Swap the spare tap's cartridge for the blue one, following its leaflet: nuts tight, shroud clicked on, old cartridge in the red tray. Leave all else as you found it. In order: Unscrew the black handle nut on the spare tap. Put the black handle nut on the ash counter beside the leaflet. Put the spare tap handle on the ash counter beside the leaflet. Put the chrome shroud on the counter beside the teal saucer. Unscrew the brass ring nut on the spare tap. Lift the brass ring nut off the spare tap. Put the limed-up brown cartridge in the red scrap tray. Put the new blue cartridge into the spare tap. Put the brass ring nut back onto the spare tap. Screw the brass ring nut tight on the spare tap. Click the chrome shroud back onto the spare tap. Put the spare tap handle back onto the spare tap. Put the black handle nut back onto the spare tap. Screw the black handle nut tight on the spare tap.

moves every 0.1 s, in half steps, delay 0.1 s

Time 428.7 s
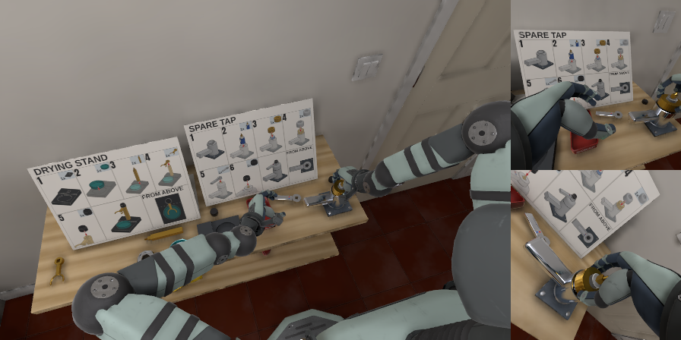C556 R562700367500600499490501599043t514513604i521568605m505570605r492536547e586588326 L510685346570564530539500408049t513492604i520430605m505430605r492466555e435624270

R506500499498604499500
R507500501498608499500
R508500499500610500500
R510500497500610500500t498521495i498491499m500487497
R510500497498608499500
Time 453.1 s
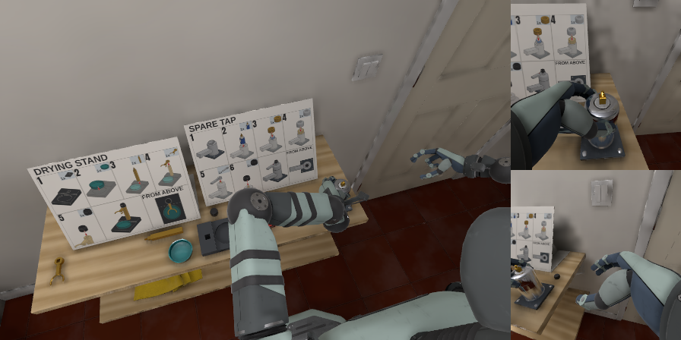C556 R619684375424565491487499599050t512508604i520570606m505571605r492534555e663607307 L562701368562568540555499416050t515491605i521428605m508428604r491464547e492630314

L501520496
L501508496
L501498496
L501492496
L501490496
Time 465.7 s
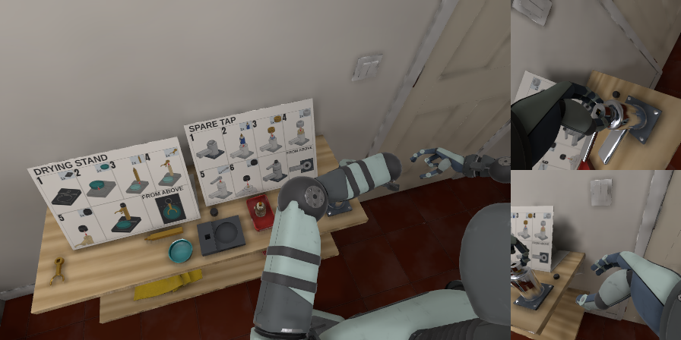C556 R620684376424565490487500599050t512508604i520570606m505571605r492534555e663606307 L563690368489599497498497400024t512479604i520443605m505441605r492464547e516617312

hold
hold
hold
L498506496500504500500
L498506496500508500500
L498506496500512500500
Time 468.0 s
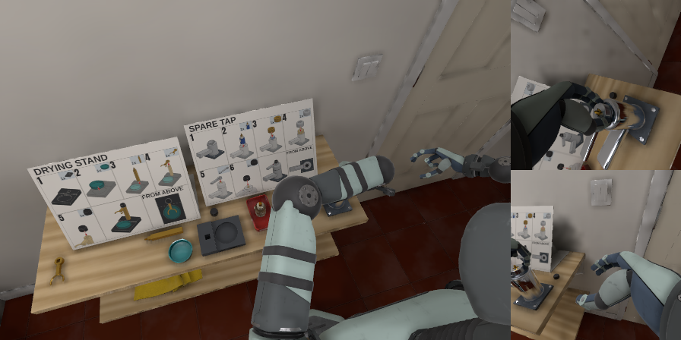C556 R620684376424565490487500599050t512508604i520570606m505571605r492534555e663606307 L563693368488599498490497401024t512479604i520443605m505442605r492464547e514617312

R490502500504494498500t500504500i500497500m500497500 L498500496500492500500
R480506502506486495500t500505500i500496500m500495500 L498500496500486500500t502481494i499510497m500511496
R471512505512478491500t500502500i500500499m500499500 L498500496500490500500t500493499i499503500m500504499
R461516508516470489500t501507500i500498500m500497500 L498500496t500501500i500499500m499500500
R458518508517468488500t500501500i500498500 Lm500499500
R458516508517470488500t500504500 Lt501500500i500499500
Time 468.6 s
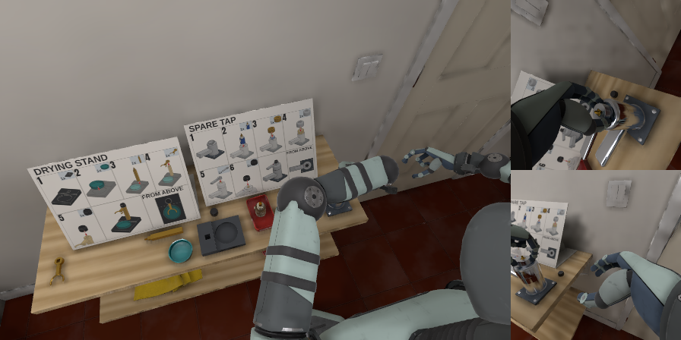C556 R613688378431571482467492594041t513513604i520568605m505567605r492534555e660611314 L563693368489599497496497400027t512481605i520442605m505440605r492464547e516618312

R458516508517470488500t500499500 Lt501500500i500499500m500499500
R458518508517468488500 L497498498t501503500i500497500m500498500
R458518508516468489500 L497482498t500507500i499492500m500493500r500501502
R457518507516468489500 L491466495500498497500t500502500i499495500m500497500r500501504
R457518507519470489500 L473466486503494487500t500503500i500495500m500496500r500501504
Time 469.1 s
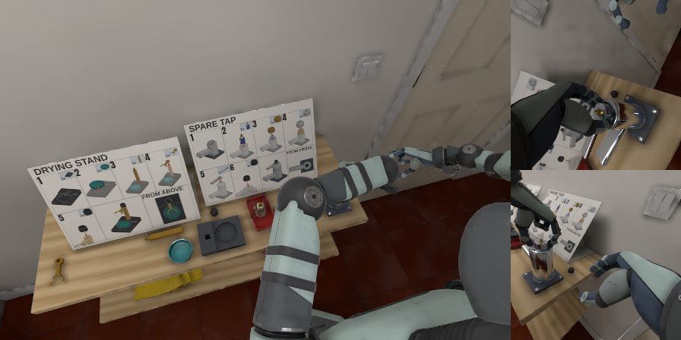C556 R602694381446580475439483578040t513513604i520566605m505566605r492534555e651615325 L563691368489599497496497400037t512485605i520436605m505435605r492464548e515616312

R457518507519470489500 L450476476506490476500t500505500i500495500m500495500r500501505
R455516506517470488500 L435488472508486471500t500507500i500494500m500494500r500501504e384504503
R455516506517468488500 L429494470509486466500i500496500m500496500r500501504
R457518507517468488500 L428498469507486465500m500499500
R459520506517470488500 L431498469506484466500
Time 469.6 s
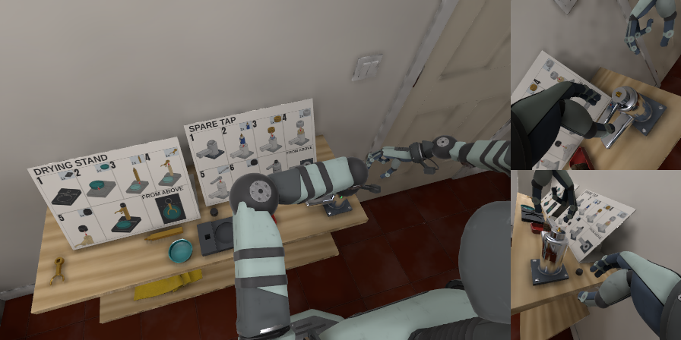C556 R590700383462589475417480553040t513513604i520566605m505566605r492534555e639618334 L549686362514599504507503400049t512491605i520430605m505429605r492466554e484616310

R459518506517470488500 L432496467506484466500
R459518506516468489500 L432498467507486465500
R457520507516468489500 L429498468509486466500e385546439
R457520507517470488500 L429498468509486466500
R458518505517470488500 L431498469507486465500
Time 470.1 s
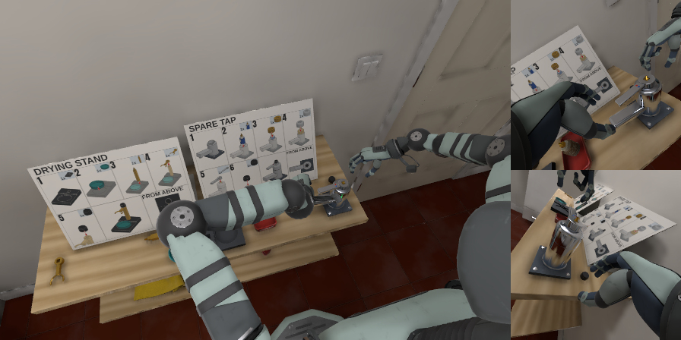C556 R579707386479596480404483522040t513513604i520566605m505566605r492534555e625623341 L531685355544589514523504403050t512492605i520429605m505429605r492466555e453625295

R458518505517468488500 L432500467507486465500
R459520504517468488500 L433500468507486465500
R458520505519468489500 L435500470507486468500
R458520505519468489500 L445500473505488474500
R461518505516470489500 L462498481505490481500
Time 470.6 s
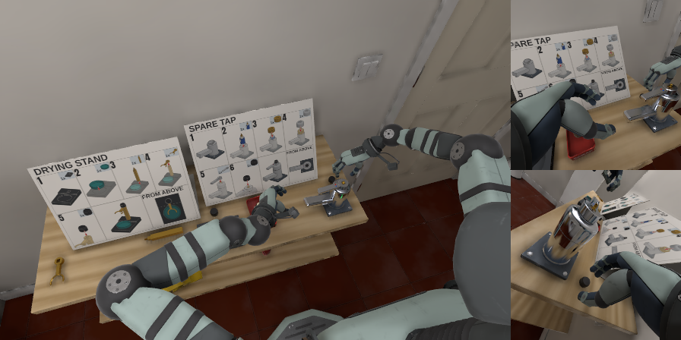C556 R568713388494599492401493490040t513513604i520566605m505566605r492534555e611628344 L513685347566570527537501407050t512492605i520429605m505429605r492466555e434636269

R471516505512476491500 L482498491503494490500
R480512502509484495500 L497500498
R492506501505492496500
hold
hold
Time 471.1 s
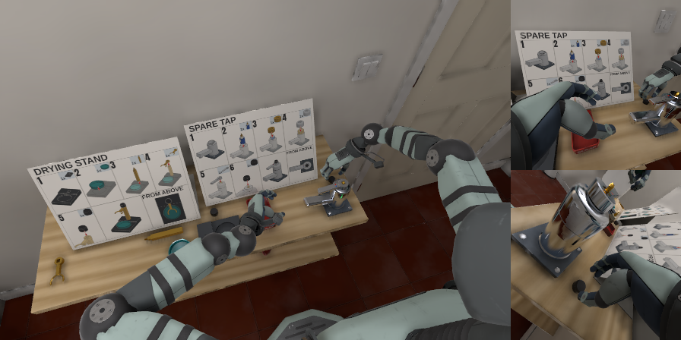C556 R562716390500600500404500473040t513513604i520566605m505566605r492534555e604631345 L509685346570565531540500408050t512492605i520429605m505429605r492466555e432637264

hold
R501498496
L501498498
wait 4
R501498496 L504500498
hold
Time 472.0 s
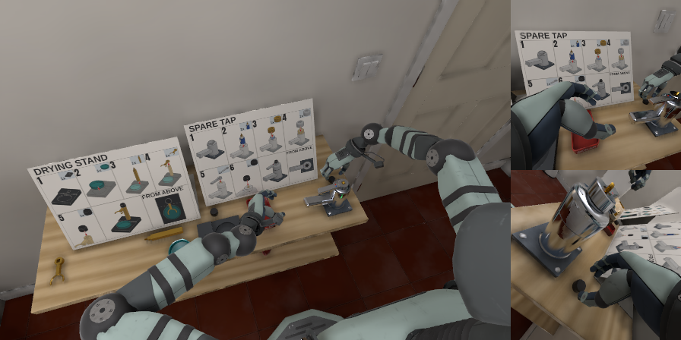C556 R562716390500600500404500473040t513513604i520566605m505566605r492534555e604631345 L509684346570565531540500408050t512492605i520429605m505429605r492466555e432637265

R502498497
hold
hold
R501508496
R502518497
R502526497
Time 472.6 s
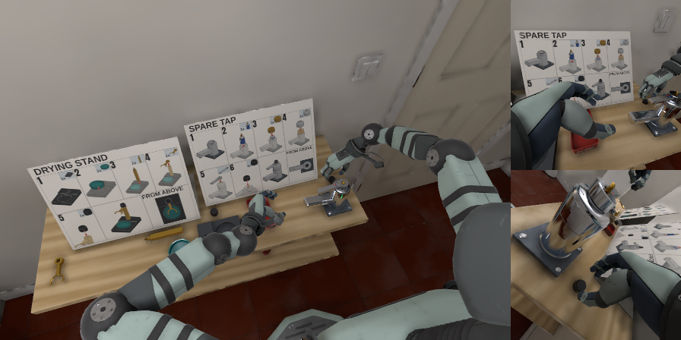C556 R562718390500600500404500473040t513513604i520566605m505566605r492534555e604633345 L510685346570565530540500408050t512492605i520429605m505429605r492466555e432637265

R502530497
R502522497
R502512497
R501506496
hold
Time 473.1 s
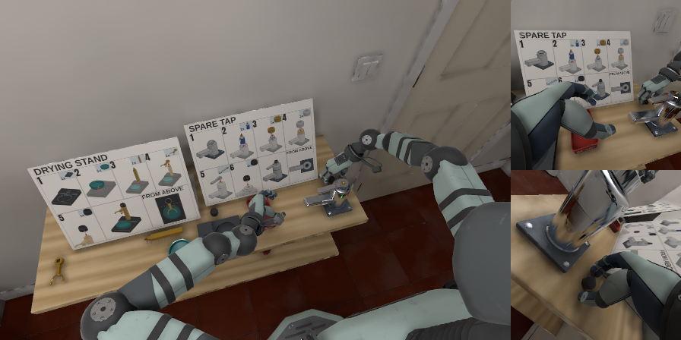C556 R562724390500600500404500473040t513513604i520566605m505566605r492534555e604638345 L510685346570565530540500408050t512492605i520429605m505429605r492466555e432637265

hold
Rt500501500i500498500m500498500
Rt500505500i500494500m500495500
Rt500508500i500491500m500492500
Rt500511500i500490500m500490500
Rt500510500i500494500m500495500
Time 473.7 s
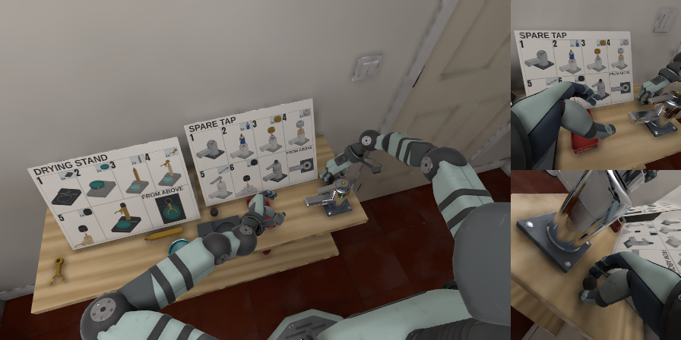C556 R562724390500600500404500473028t513518604i520559606m505559605r492534555e604638345 L510685346570565530540500408050t512492605i520429605m505429605r492466555e432637265

Rt500503500i500494500m500495500
Ri500498499m500498499
Rt500505498i499496499m500495498r500500499
Rt501512496i499496498m500494497r500500497
Rt501513496i499496499m500494498
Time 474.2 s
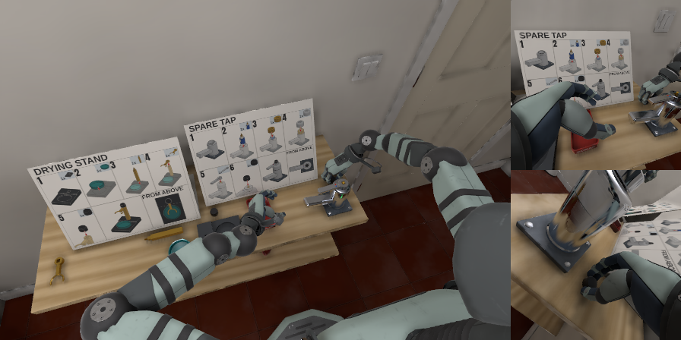C556 R562724390500600500404500473019t513523604i520553605m505555605r492534555e604638345 L510685346570565530540500408050t512492605i520429605m505429605r492466555e432637265

R502496497t500509498
R502490497r500500498
R500482497r500500498
R500470497r500500498
R501460496
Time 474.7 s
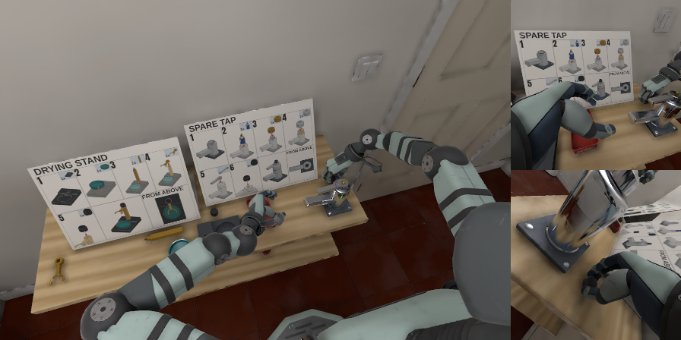C556 R562721390500600500404500473018t513523604i520552605m505555605r492534551e604635345 L510685346570565530540500408050t512492605i520429605m505429605r492466555e432637265

R501464496r500500498
R501476496
R500488497
Rr500501499
hold
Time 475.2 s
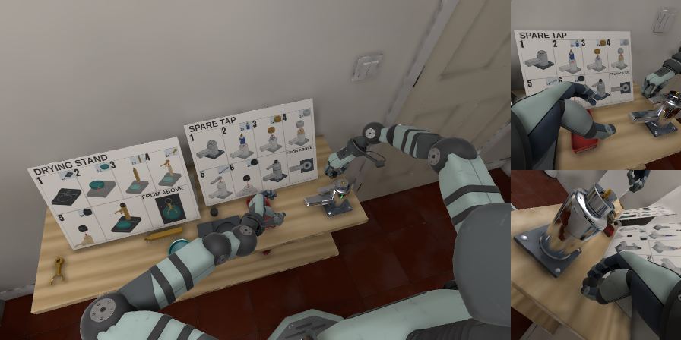C556 R562715390500600500404500473018t513523604i520552605m505555605r492534549e604630345 L510685346570565530540500408050t512492605i520429605m505429605r492466555e432637265

hold
Ri500497499r500501499
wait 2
R501480488500496500500
R502458478500494500500
R499432469502492501500
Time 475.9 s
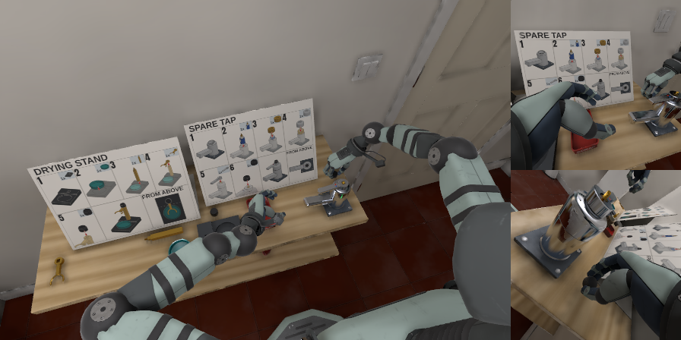C556 R563712389500600500404500472018t513523604i520552605m505555605r492535547e604624344 L510685346570565530540500408050t512492605i520429605m505429605r492466555e432637265

R499414459502490501500
R500408454500488500500t499510497m500494498r499501500
R499408456498488499500t499512497i499496499m500493498
R500406457498488499500t500513496i499495499m500492497
R503408457499488502500
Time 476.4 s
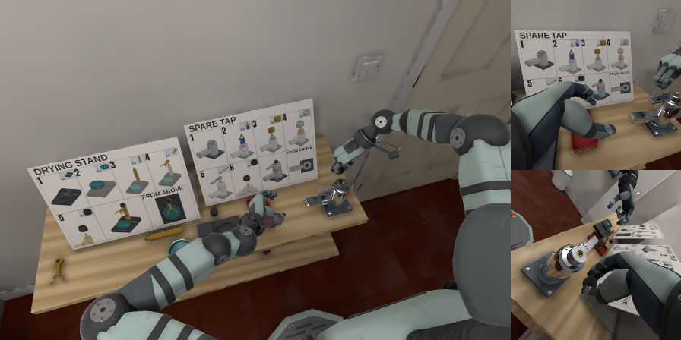C556 R562689378501600501407501462017t512524604i520552605m505555605r491536547e603600336 L510685346570565531540500408050t512492605i520429605m505429605r492466555e432637265

R502416458499488502500
R501428460500486500500
R501458470500482500500t500510497i499496498m499493497
R502492478498480499500t500508498i500497499m500494498
R501530488498478499500m500494498
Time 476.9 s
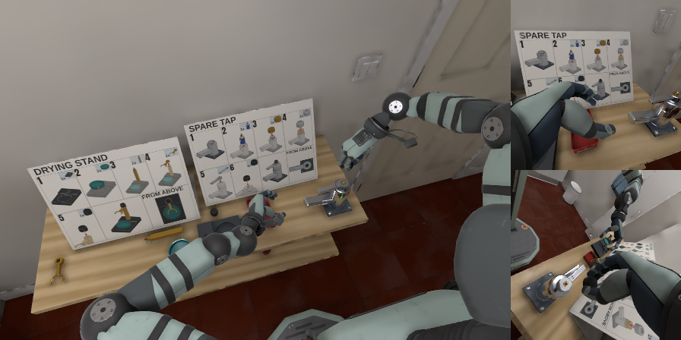C556 R563671369500600501413501450017t512523604i520552605m505555605r491536547e603590330 L510684345570565531540500408050t512492605i520429605m505429605r492466555e432637265

R501556496500476500500i500498500
R501554498500480500500
R502538497500482500500
R502520497502470501500
R502508497502452501500
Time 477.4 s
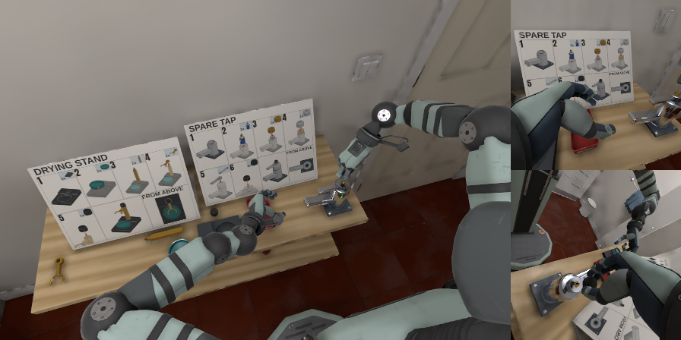C556 R563683368500600500426500433018t512523604i520552605m505555605r491536547e600599336 L510685346570565530540500408050t512492605i520429605m505429605r492466555e432637265

R502504497501432498500
R502504497501418498500
R501504498501412498500e483564522
R502504497501410498500t501511497i499496498m499493497
R504502495501410498500t501512497m499492497 L502498497
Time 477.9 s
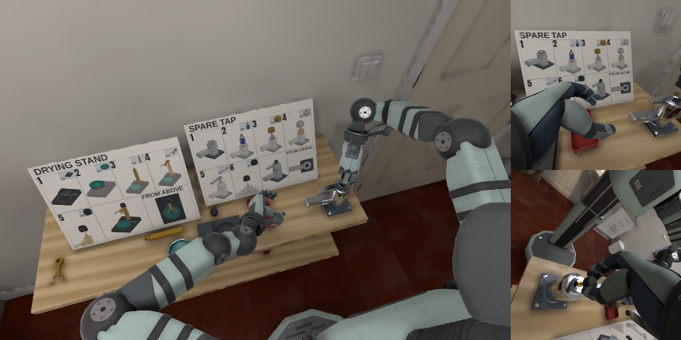C556 R563684368500600500489500401018t512523604i520552605m505555605r491536547e595614341 L510685346570565530540500408050t512492605i520429605m505429605r492466555e432637265

R501502496501410498500t501513497i499496499e447516494
R501504496501410498500t501511497i500497499m500493497e432494483
R501502496501412498500t501512497i499496499m500492497e424486474
R501500496500426500500t500510497m500493497e428490472
R504502495500442500500t500509498i499497500m500494498e440498473
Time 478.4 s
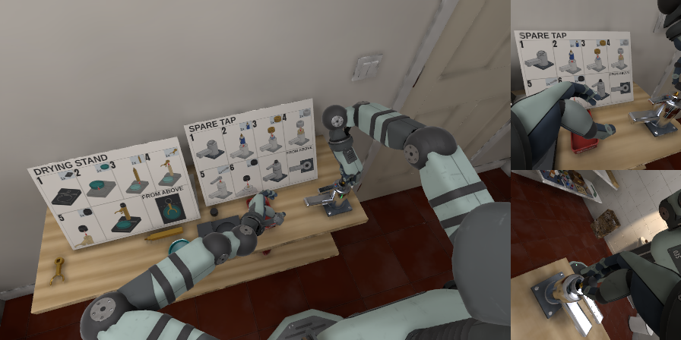C556 R562685368500600500567500426017t513524604i520552605m505555605r491536547e577613336 L510685346570565530540500408050t512492605i520429605m505429605r492466555e432637265

R505504496500468500500t499508498
R504506498500490500500i500497499e484508495
hold
hold
R504500495
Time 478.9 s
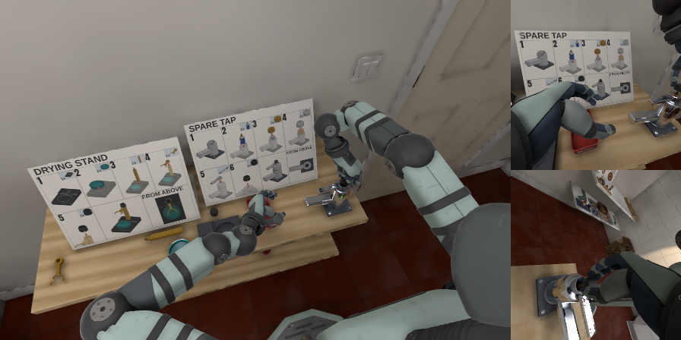C556 R562686368500600500581500441018t513523604i520552605m505555605r491536547e572613334 L510685346570565530540500408050t512492605i520429605m505429605r492466555e432637265

hold
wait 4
R505502496
hold
R504500498
hold
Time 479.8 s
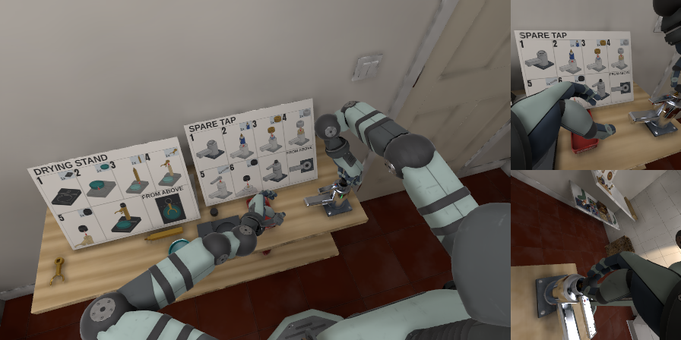C556 R563687368500600500580500441018t513523604i520552605m505555605r491536547e572614334 L510685346570565530540500408050t512492605i520429605m505429605r492466555e432637265

hold
hold
R504502498
Re492500497
R502504497
R501508498
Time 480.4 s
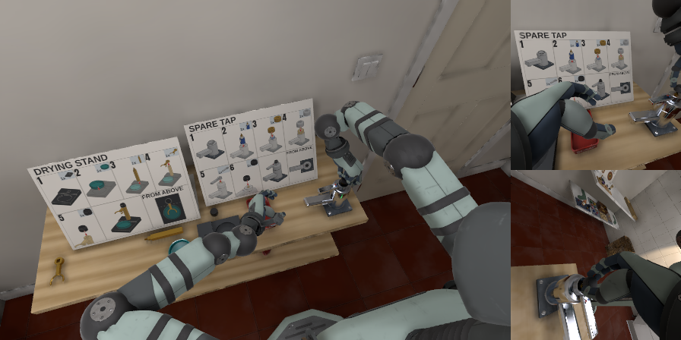C556 R563687369500600499580500441018t513523604i520552605m505555605r491536547e571613333 L510684346570565531540500408050t512492605i520429605m505429605r492466555e432637265

R502514497e493512499
R504512498e491504495
R504506498502504501500
R504502498502526501500
R504502498500552500500t500511497m500493497
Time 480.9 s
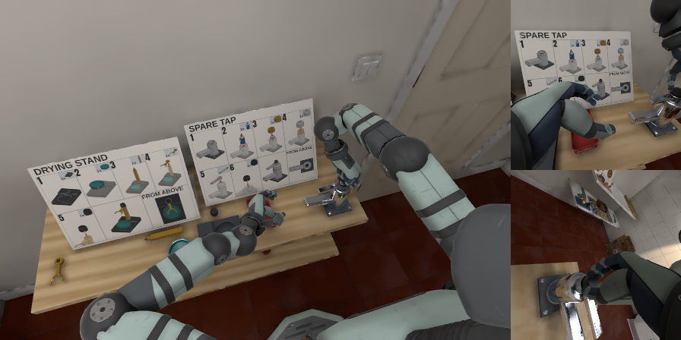C556 R562690368500600500575500434018t512524604i520552605m505555605r491536547e571613333 L509684345570565531540500408050t512492605i520429605m505429605r492466555e432637265

R506502499500578500500t500512497i499496499m500492497
R505502496500596500500t501513496m500491497
R504500495499604502500
R502500497500604503500
R502500497500604503500
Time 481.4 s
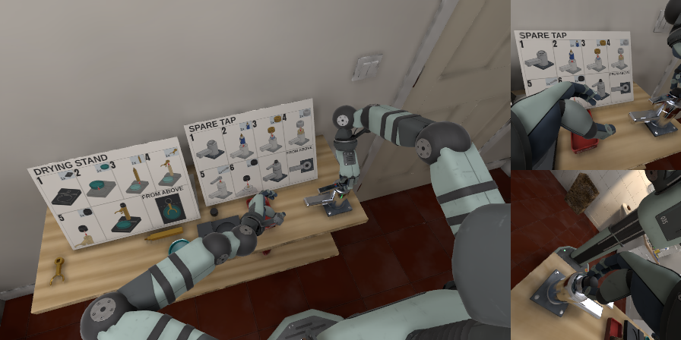C556 R563690368500600500498500400017t511525604i520552605m505556605r491536547e592609339 L510685346570565530540500408050t512492605i520429605m505429605r492466555e432638265

R501500496499604502500
R500500497499606502500
R500500497499604502500
R500500497499604502500t501510497
R498500499499604502500t501512497m500490496
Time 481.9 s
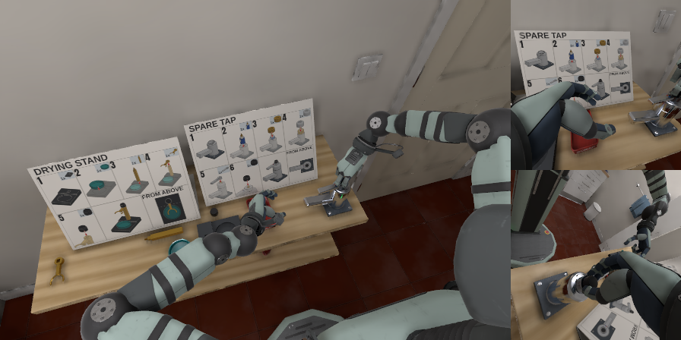C556 R563690367500600500415500447017t512524604i520552605m505556605r491536547e609597335 L510684346570565531540500408050t512492605i520429605m505429605r492466555e432638265

R498498499499604502500t501510497m500491496e546460470
R498498499500604500500t501512497
R497498500500602500500
R497498500499602502500
R497498500499604502500
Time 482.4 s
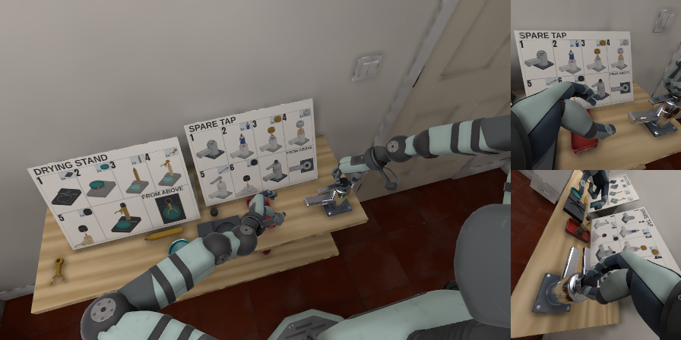C556 R562690367501600499409501542017t512524604i520552605m505555605r491536547e615586326 L510685346570565530540500408050t512492605i520429605m505429605r492466555e432637265

R498500499499602502500e433466478
R498500499500598500500
R498500499500592500500e414486484
R498500499499592502500e430506499
R500502500499596502500e419516500
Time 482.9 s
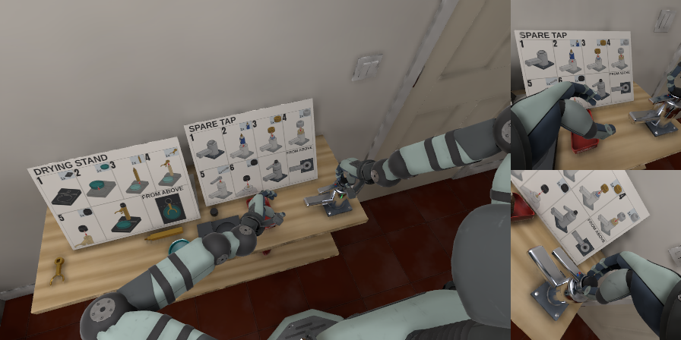C556 R562690367501600500478500598017t512524604i520552605m505556605r491536547e596581322 L509685346570565530540500408050t512492605i520429605m505429605r492466555e432637265

R500502500497600500500
R501502498497604500500
R501502498497606500500
R503502500497604500500
R504502498499604502500
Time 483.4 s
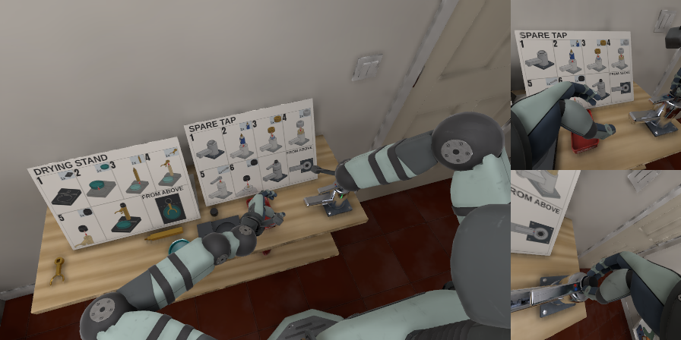C556 R562690368500600500569500573017t512524604i520552605m505556605r491536547e575588321 L509685346570565531540500408050t512492605i520429605m505429605r492466555e432637265

R506502499500606500500
R506502499497594500500
R505502496497574500500
R505502496499548502500
R502502497500520500500
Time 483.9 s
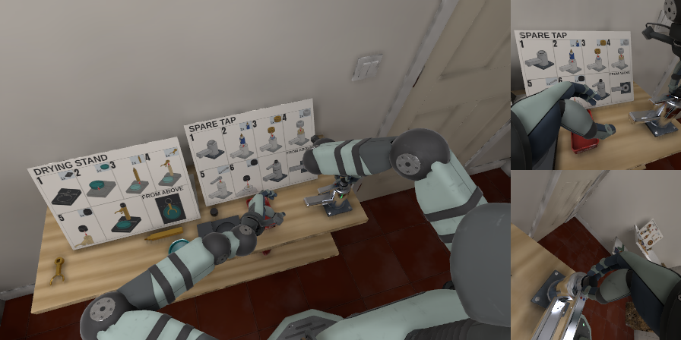C556 R562690368500600500600500504017t513524604i520552605m505555605r491536547e567601325 L509685346570565530540500408050t512492605i520429605m505429605r492466555e432637265

hold
R502502497
Rt501512497
R502502497499496502500t500506499i500498500m500496499
R502502497499492502500t499500500i500501500m500500501
R502502497499476502500t500499500m500501500
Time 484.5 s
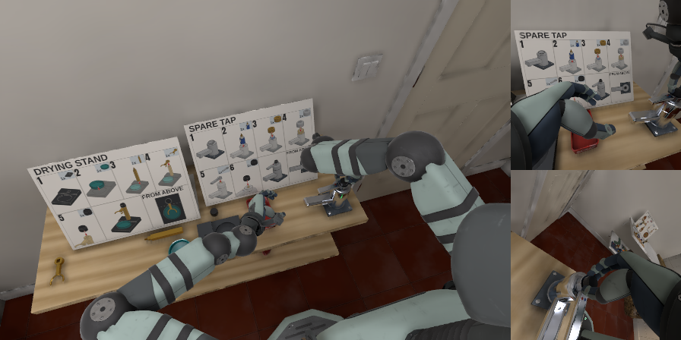C556 R562690368500600500600500503018t513524604i520553605m505555605r491536547e566601325 L509685346570565530540500408050t512492605i520429605m505429605r492466555e432637265

R504500495500452500500
R504498495500426500500t500499500i500501500m500501500
R502496494500406500500t499499500i500502500m500502500
R502496494502396501500t498495500i500506500m500506500r500500501
R501498496502394501500t499493500i499510500m500507500r500499504
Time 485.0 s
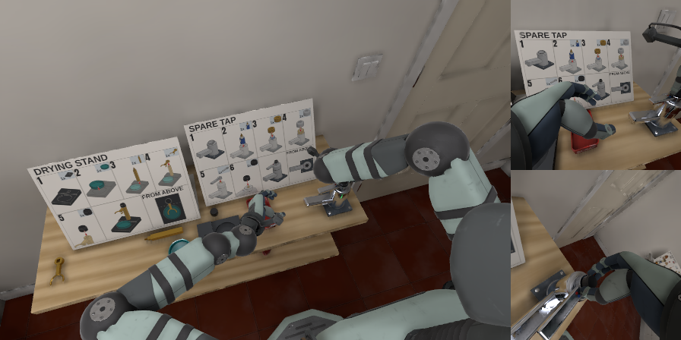C556 R562690367501600499579500561023t513521605i520556606m505558605r491536547e574589321 L509685346570565530540500408050t512492605i520429605m505429605r492466555e432637265

R501498498502394501500t500494500i500508500m500505500
R500498500502394501500t500497500i500504500r500499504
R503498500502398501500r501499504
R503498500503406500500i500499500e590486512
R504496501503410500500r500499503e582494508
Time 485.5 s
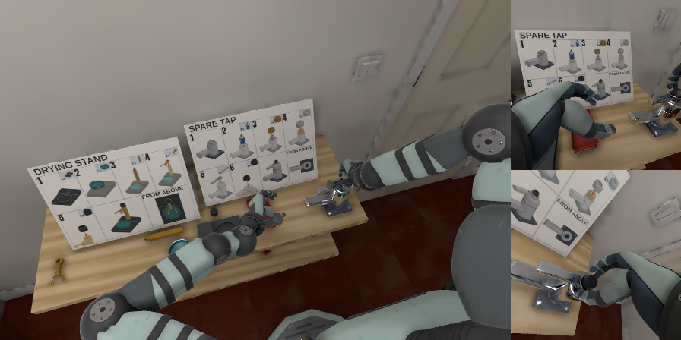C556 R562690367501600499492501600036t513515605i520564606m505564605r491535553e595581321 L510685346570565530540500408050t512492605i520429605m505429605r492466555e432637265

R503496500502412501500
R502498501502412501500
R505500504503406500500
R505500504503396500500
R503500500501392498500
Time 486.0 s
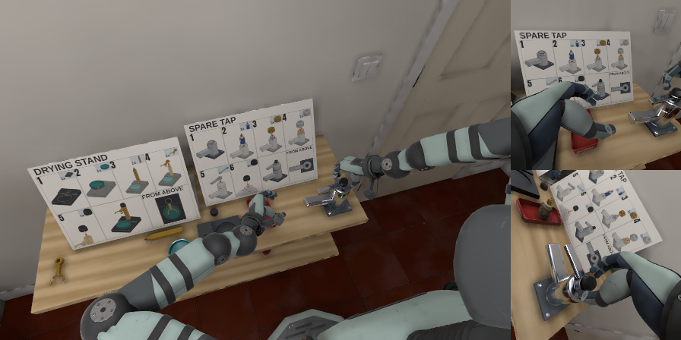C556 R562690367501600500418500557036t512515605i520564606m505564605r491534555e616586326 L510684346570565530540500408050t512492605i520429605m505429605r492466555e432637265

R503500500501392498500
R503500500501394498500
R501500498501394498500
R501500498501394498500
R502500497500394500500t500501500
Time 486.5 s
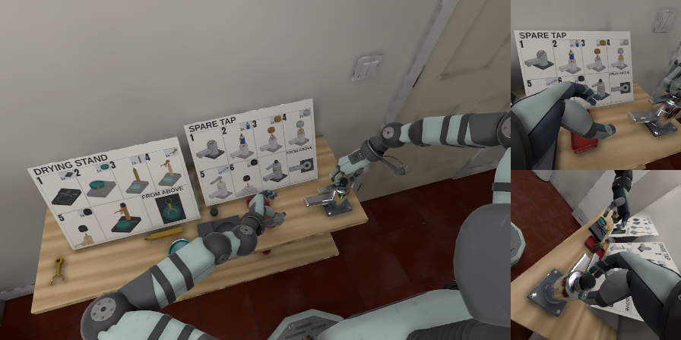C556 R562690368500600501408501460036t512515605i520564606m505564605r491534555e609597334 L510685346570565530540500408050t512492605i520429605m505429605r492466555e432637265

R502500497500392500500
R502500497501394498500
R502500497502392497500
R502500494501394498500t500501500i500498500m500499500
R502500494501396498500t500505500i500495500m500496500
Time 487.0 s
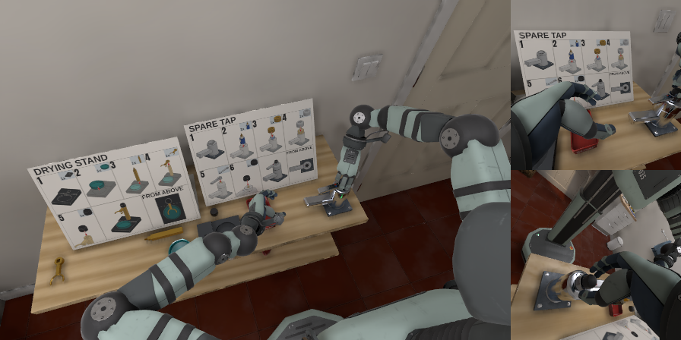C556 R562690368500600501487501401035t513515605i520563606m505564605r491534555e592609339 L510685346570565530540500408050t512492605i520429605m505429605r492466555e432637265

R502500497501394498500t500508500i500492500m500492500
R502498497501408498500t500510500i500494500m500490500
R501500496501428498500t500505500i500494500m500495500e436508478
R502500497500456500500t500499500i500495500m500495500
R502500497500482500500t499504498i500497499m500499499
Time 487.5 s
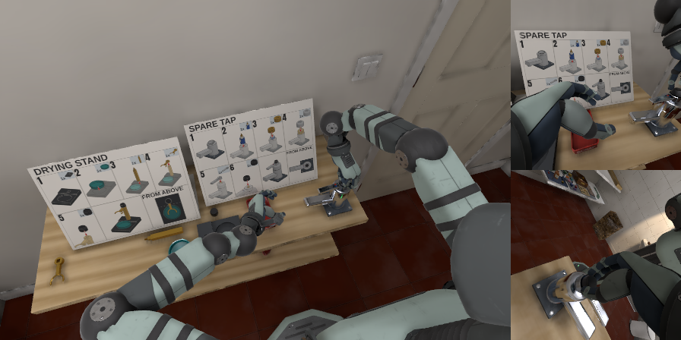C556 R562690368500600500565500424020t514523605i520555606m505555606r491534555e574612334 L509684346570565531540500408050t512492605i520429605m505429605r492466555e432637265

R504500498500516500500t499510497i499496498m500496498r500500498
R504500498500548500500t500516495i499495498m500495497
R504500498500578500500t500514496r500500497
R502498497499596502500i499494498m500493497
R502498497499606502500r500500498
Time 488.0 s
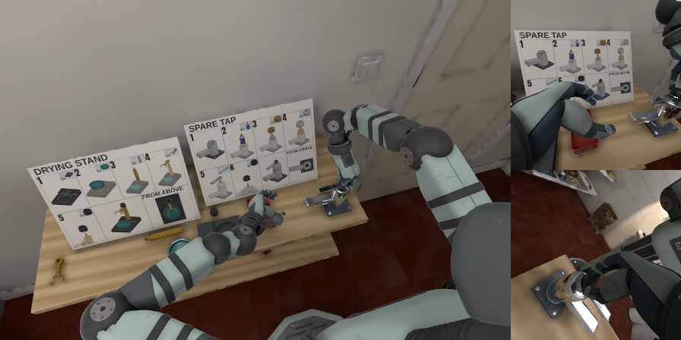C556 R562690368500600500531500405018t512525604i520554605m505556605r491534553e586611339 L510685346570565530540500408050t512492605i520429605m505429605r492466555e432637265

R502498497499608502500r500500498
R500496497499608502500r500500498
R500496497499608502500
R500496497502608501500r500501498
R498496499500606500500
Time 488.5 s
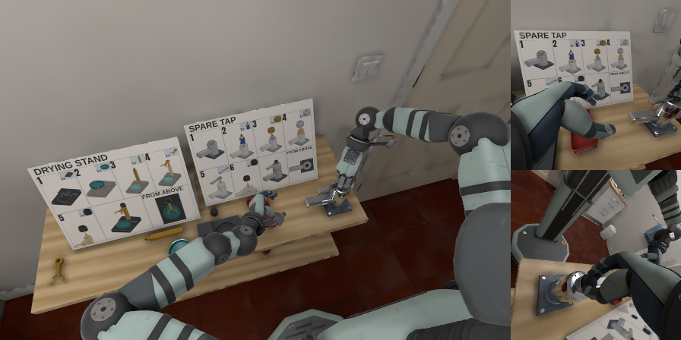C556 R563690367500600500434500425018t512524604i520554605m506555605r491534550e606600336 L510685346570565530540500408050t512492605i520429605m505429605r492466555e432637265

R500496500499606502500e561458471
R500496500500608503500r500501498
R500496500500608503500
R500496500499608502500
R500496500499608502500
